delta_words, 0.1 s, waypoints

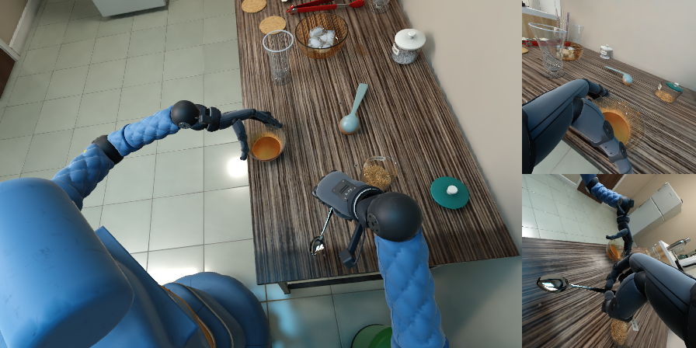R 80 618 224, 12 99 12, -65 -1 76, 0, tips 17 35 108, 24 51 109, 6 44 65, -13 42 58. L -82 693 453, 59 64 -49, -64 1 -77, 96, tips 18 30 111, 29 -107 123, 6 -106 124, -17 -102 121. Camera 741, -11 89 44, 99 13 0

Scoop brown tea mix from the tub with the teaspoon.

R right 37 up 15 away 16 tipaway 2 cw 12 tipright 4t501503498i500497499m500499500r500499500 L down 2t499497502i500505502m500500500r500500500
